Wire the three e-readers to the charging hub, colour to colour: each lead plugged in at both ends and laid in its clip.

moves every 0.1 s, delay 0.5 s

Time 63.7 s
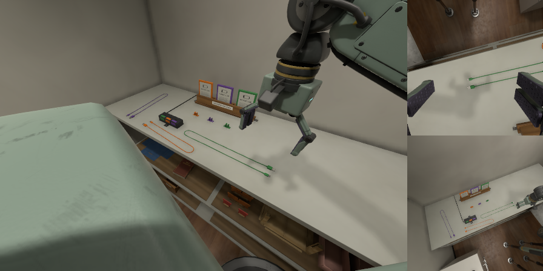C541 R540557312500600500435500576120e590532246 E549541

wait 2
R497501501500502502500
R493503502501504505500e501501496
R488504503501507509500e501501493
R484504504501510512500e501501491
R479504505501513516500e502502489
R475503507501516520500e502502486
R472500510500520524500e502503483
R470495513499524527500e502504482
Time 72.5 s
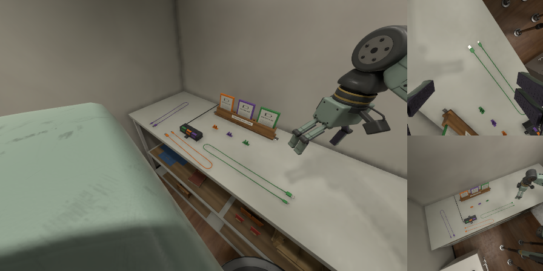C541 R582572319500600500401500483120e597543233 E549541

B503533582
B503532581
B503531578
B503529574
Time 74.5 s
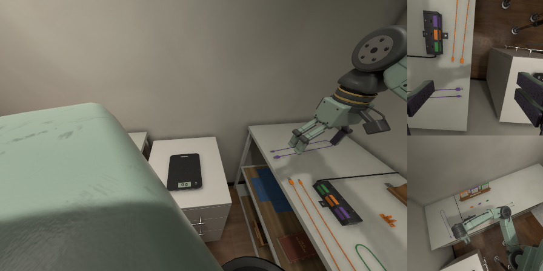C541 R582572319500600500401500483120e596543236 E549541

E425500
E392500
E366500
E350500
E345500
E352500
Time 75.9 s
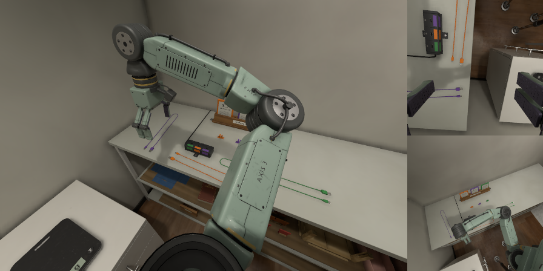C541 R455572343500600500471500404120e536543318 E486541

hold
R495512511500502500460
R490525523500503500460
R485542535500506500460
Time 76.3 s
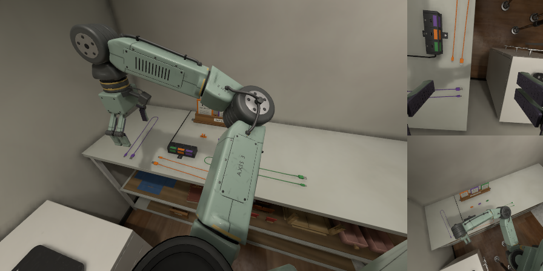C541 R444572337500600500481500402120e526543321 E480541

R483552539500508500460e487522513
R483559539500509500460e487525513
R486556534501508500460e487525512
R489546525501506500460e491522509
R493533515501504501460e496515505
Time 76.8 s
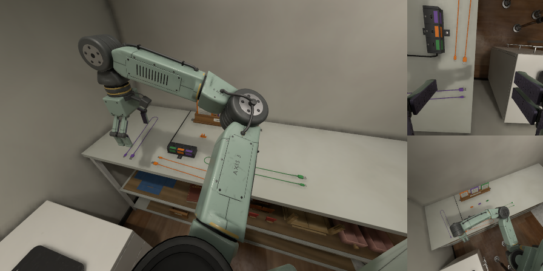C541 R441578343500600500478500402111e525546323 E480541

R497518507501502501460e500508502
R500506502501501500466e502503500
R500500500501500500500
hold
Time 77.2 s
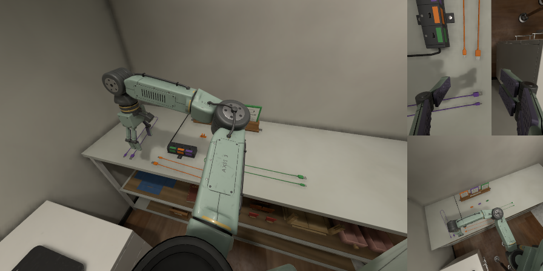C541 R435601358501600499467499406075e519556328 E480541

hold
hold
hold
hold
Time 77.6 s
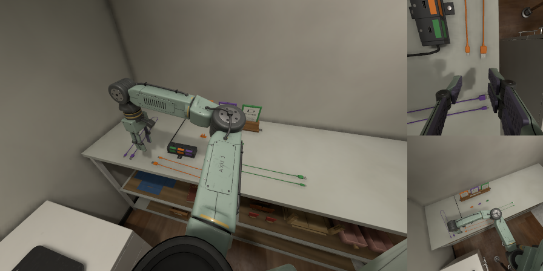C541 R434608361500600500464500407039e517560330 E480541

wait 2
R508508500
R516518499
R524528499500499500500
R527532499
R526533499e525516493
R523533499e522515493
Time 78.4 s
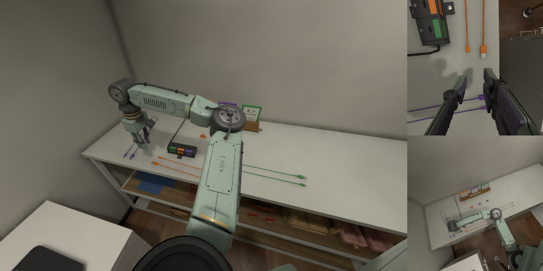C541 R434608361500600500465500407028e517560330 E480541

R515528500e515512495
R507523500499499500500
R501514500
R499508499500500500473
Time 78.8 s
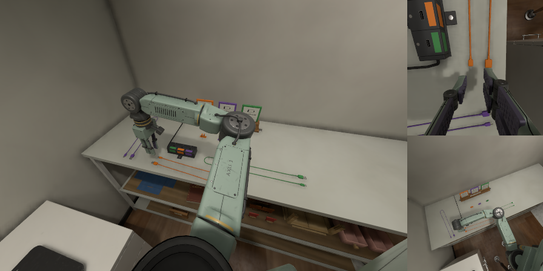C541 R442618361500600500465500406028e526566328 E480541

R500503500
R500504500
hold
hold
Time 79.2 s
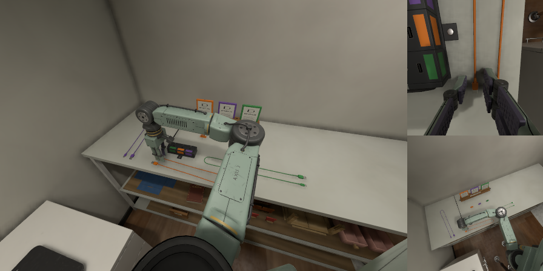C541 R449629360500600500466500406028e533571326 E480541

hold
hold
hold
R503488504503494499500
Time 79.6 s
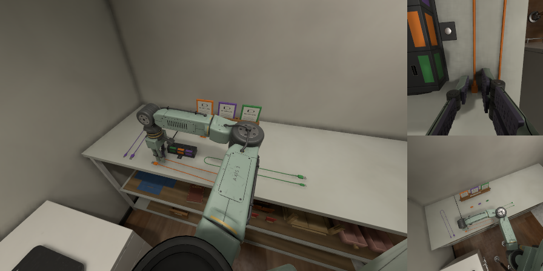C541 R449631361500600500466500406017e533572326 E480541

R508472509507487497500
R518455519513478494500e509469491
R527449529518470491500e514464486
R534450537519467487500e517465483
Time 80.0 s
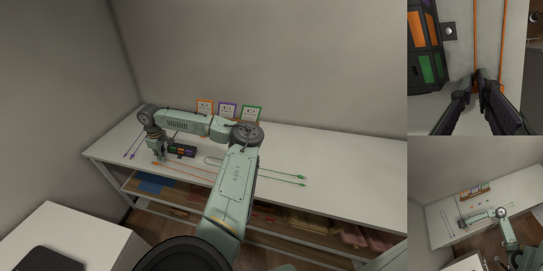C541 R449631361500600500466500406010e533572326 E480541

R536455541519467485500e517471482
R537459545518467482500e516474482
R538460548518467479500e515477482
R537464550517469476500e513486486
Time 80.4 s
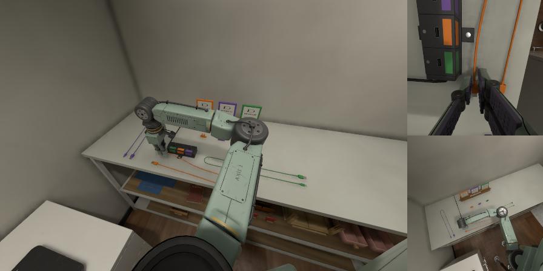C541 R453621364503599510483511402010e534566325 E480541

R537469552517470474500e513499490
R537474555516473473500
R536478557516475471500
R535482560516476468500e507508498
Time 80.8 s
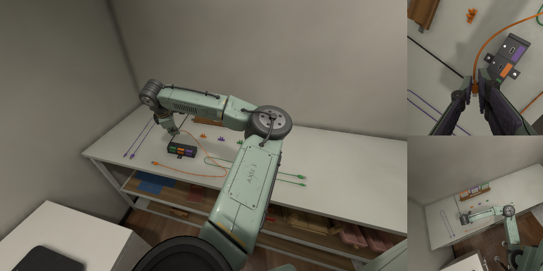C541 R467602381511591539533534412010e541553317 E480541

R533488562515478466500
R529496562514481467500
R524500558513484468500
R516504545509489476500
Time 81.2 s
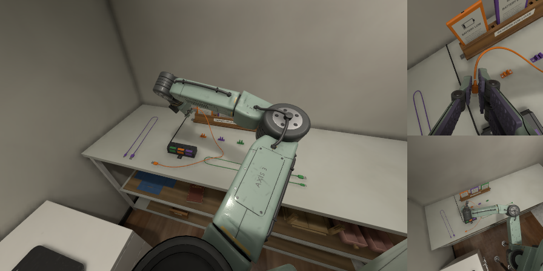C541 R483588402519574565577530444010e546550312 E480541

R510506531506494486500
R504505516503497494500
hold
hold
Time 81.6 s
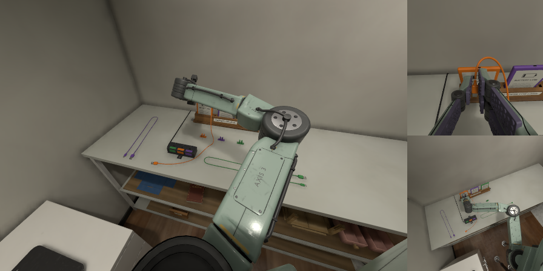C541 R497583427524549584596497474010e547552313 E480541

hold
hold
hold
R500501501
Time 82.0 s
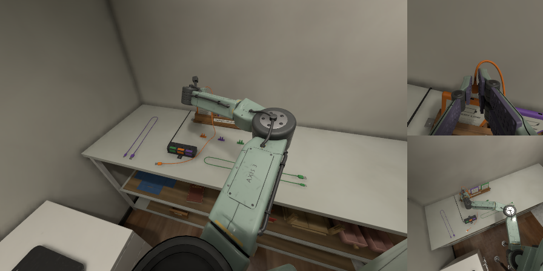C541 R502584441525534590595475483010e544555316 E480541

hold
hold
hold
hold
